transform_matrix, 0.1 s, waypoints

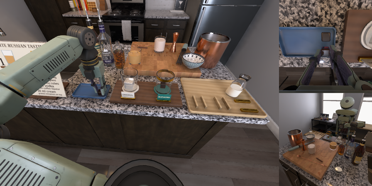R 627 241 44, 0 0 -100, 0 -100 0, 25. Base. Head 5 45. Camera 237 7 427, 71 6 -71, 9 -100 0
matrix: 1.000 -0.001 -0.001 0.627 -0.001 -1.000 0.002 0.241 -0.001 -0.002 -1.000 0.044; gripper: 0.025
base: 0.000 0.000 0.000
head: 0.088 0.784

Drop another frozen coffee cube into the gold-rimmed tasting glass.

matrix: 1.000 -0.001 0.000 0.627 -0.001 -1.000 0.002 0.241 0.000 -0.002 -1.000 0.070; gripper: 0.016
head: 0.099 0.774
